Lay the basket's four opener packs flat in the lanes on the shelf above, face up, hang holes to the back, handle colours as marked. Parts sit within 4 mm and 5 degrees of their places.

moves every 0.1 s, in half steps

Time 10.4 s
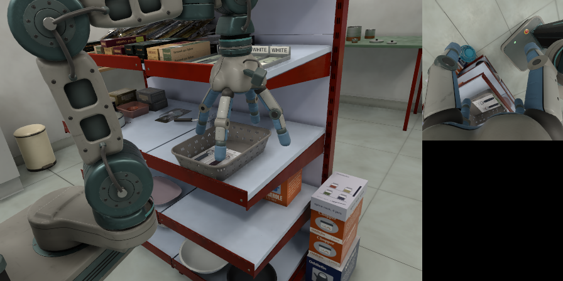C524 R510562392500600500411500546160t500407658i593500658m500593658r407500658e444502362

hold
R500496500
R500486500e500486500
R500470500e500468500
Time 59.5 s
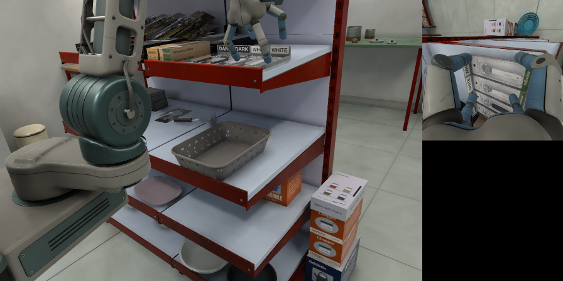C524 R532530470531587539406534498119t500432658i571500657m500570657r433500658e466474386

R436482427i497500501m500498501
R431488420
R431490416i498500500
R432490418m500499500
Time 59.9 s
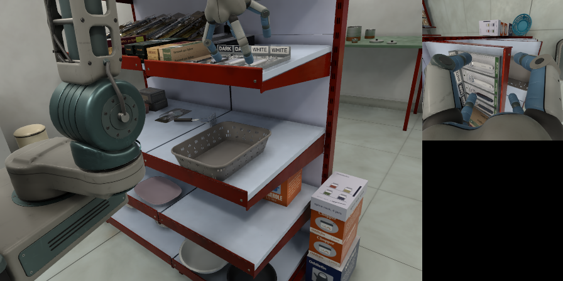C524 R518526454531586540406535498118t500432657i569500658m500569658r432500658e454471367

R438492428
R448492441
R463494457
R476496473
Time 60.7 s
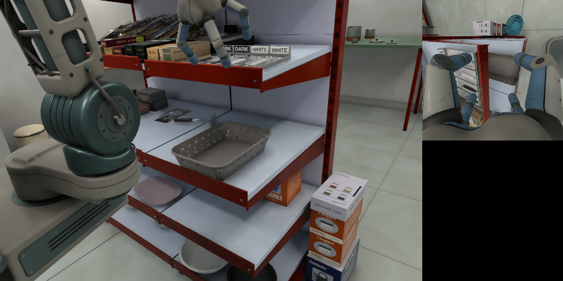C524 R503524437531587539406534498118t500432657i569500657m500568658r432500658e444472351

hold
hold
hold
hold
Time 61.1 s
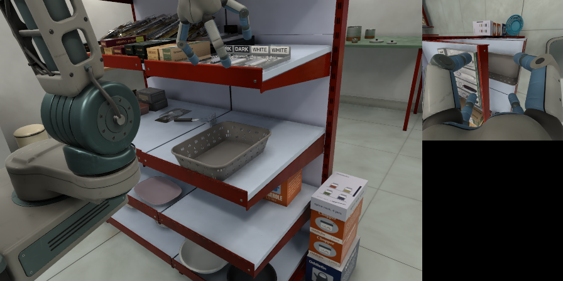C524 R503524437531587539406534498118t500432657i569500657m500568658r432500658e444472351

hold
hold
hold
hold
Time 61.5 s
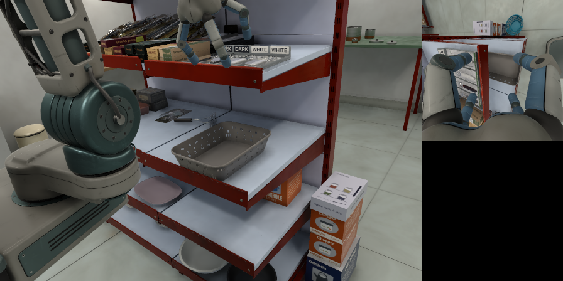C524 R503524437531587539406534498118t500432657i569500657m500568658r432500658e444472351

done
